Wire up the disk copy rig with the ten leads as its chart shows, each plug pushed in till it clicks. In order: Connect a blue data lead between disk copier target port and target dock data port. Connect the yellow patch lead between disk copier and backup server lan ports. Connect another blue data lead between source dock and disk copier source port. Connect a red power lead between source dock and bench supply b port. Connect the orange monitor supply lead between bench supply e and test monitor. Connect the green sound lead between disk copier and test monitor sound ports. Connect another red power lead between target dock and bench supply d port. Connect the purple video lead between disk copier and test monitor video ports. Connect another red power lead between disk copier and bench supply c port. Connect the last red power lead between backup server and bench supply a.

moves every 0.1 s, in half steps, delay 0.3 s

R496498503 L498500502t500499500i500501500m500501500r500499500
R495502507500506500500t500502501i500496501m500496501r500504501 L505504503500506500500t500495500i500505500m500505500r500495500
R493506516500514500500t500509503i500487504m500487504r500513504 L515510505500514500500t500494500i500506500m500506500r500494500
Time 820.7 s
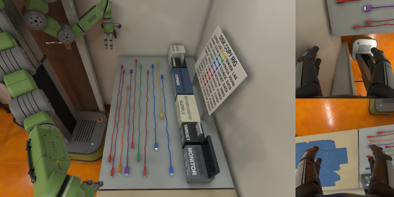C551 R460661261500600500506500600126t518426647i518574647m482574647r482426647e414609322 L435674523500600500494500400126t518574647i518426647m482426647r482574647e374638484

R488514525500522500500t500505500i500496500m500496500r500504500 L530518506500524500500t500490500i500510500m500510500r500490500
R484520532500532500500i500498499m500498499r500502499 L542524508500532500500t500490500i500511500m500511500r500489500
R481524536500538500500t500500498i500502498m500502498r500498498 L549526509500536498500t500491500i500511500m500511500r500489500
R481524538500538500500t500502499i500499499m500499499r500501499 L549528509500538498500t500493500i500511500m500511500r500489500
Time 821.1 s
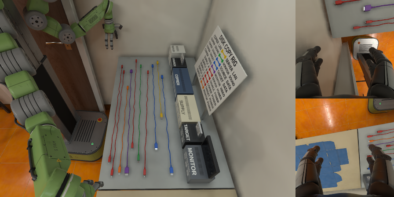C551 R460662263500600500513500599120t518431648i518567649m482567649r482433649e414611323 L437676523500600500487500401121t518569647i518431647m482431647r482569647e376639485

R481524536500538500500t500508499i500492499m500492499r500508499 L545526499500540498500t500495500i500511500m500511500r500489500
R479526537500540500500t500506502i500492502m500492502r500508502 L538522486500540498500t500495500i500511500m500511500r500489500
R479526537502540500500t500516503i500476503m500476503r500524503 L526518466500538498500t500494500i500511500m500511500r500489500
R479526537502538500500t500501499i500499499m500499499r500501499 L514514446500538498500t500492500i500511500m500511500r500489500
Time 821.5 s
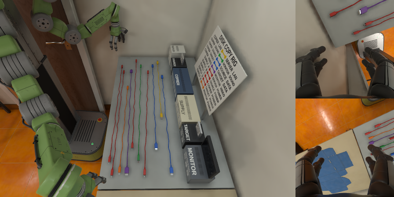C551 R456667270500600500539500592117t518434647i518566647m482566647r482434647e411622329 L448681524499600500461500408097t518557647i518445647m482445647r482555647e383642488

R480524534500538500500t500504498i500497498m500497498r500503498 L507510433500540498500t500492500i500512500m500512500r500488500
R481526536500540502500t500502498i500500497m500500497r500500497 L504510424500540500500t500491500i500512500m500512500r500488500
R481526536502540502500t500508500i500492499m500492499r500508499 L501510420500540500500t500491500i500512500m500512500r500488500
R481526536502538500500t500510500i500496500m500496500r500504500 L501508422498538498500t500491500i500505500m500505500r500495500e483498487
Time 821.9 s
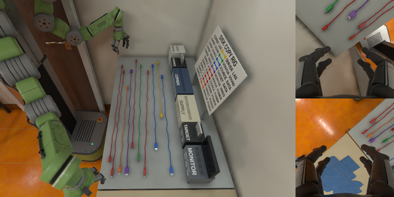C551 R452674278501600499566500575095t518443647i518554648m482554648r482446648e406633337 L453685514500600500434500425073t518548647i518459647m482459647r482540647e384644487

R481524536500538500500t500511500i500495500m500495500r500505500 L501508422498538498500t500490500i500505500m500505500r500495500
R481524538500538500500i500495500m500495500r500505500 L503508420498540500500t500488500i500504500m500504500r500496500
R481526536500538500500t500506500i500489500m500489500r500511500 L501510420498540500500t500496499i500509498m500509498r500491498
R483526536500540500500t500505500i500495500m500495500r500505500 L503508420498538500500t500484496i500526492m500526492r500474492
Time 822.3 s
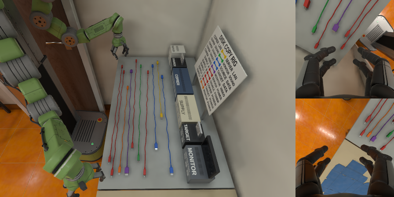C551 R448679286500600500585500553079t518454647i518549647m482549647r482451647e401640343 L454687496500600501415501447052t518537647i518469647m482469647r482531647e380644484

R483526536500540500500t500505500i500492500m500492500r500508500 L503508420498538500500t500497500i500501500m500501500r500500499
R481524536500538500500t500504500 L501508420498540498500t500489498i500509498m500509498r500491498
R481524536502538500500t500508500i500489500m500489500r500511500 L501508422498540498500t500504502i500487504m500487504r500513504
R481524536502538500500t500505500i500495500m500495500r500505500 L502508426498538500500i500491502m500491502
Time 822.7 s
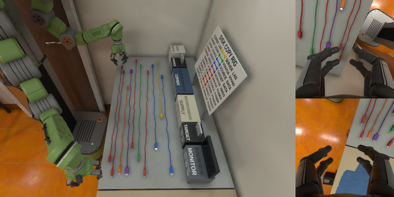C551 R445684292500600499596500530065t518460647i518541647m482541647r482459647e398645348 L455689481500600501405500470025t518525645i518484643m482484643r482516643e380645483

R483522530500532500500t500505500i500495500m500495500r500505500 L502506436498530500500
R488516523500522500500t500505500i500495500m500495500r500505500 L499504453498522500500
R492506514500512500500t500507499i500489498m500489498r500511498 L499502474498514498500r500502500
Rt500519494i500473491m500473491r500527491
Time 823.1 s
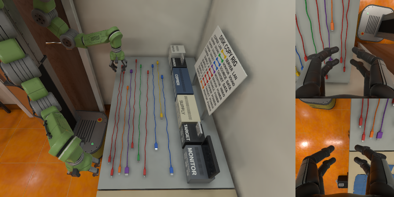C551 R441690299500600500600500502050t518467647i518533647m482533647r482467647e394650354 L455691465500600501400500498035t518526647i518476646m482476646r482524646e382645482

R498498502500502500500t500504499i500495499m500495499r500505499
Rt500497501i500506502m500506502r500494502
hold
Ri500508502m500508502r500492502
